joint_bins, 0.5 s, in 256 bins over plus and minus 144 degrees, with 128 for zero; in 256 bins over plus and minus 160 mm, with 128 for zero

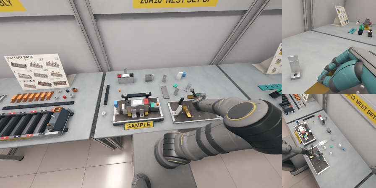R joints 106 20 62 139 17 -27 21, 391 -292 127, 66 2 -75, 12 -99 8, 5, tips 17 32 103, 17 42 103, -2 56 105. Torso joints 576. Base. Head -6 53. Camera 13 151 691, 60 -6 -80, -10 -100 0

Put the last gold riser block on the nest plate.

138 134 123 130 117 125 129 0 126 128 129 128 128 128 128 128 128 128 128 128 128 128 128
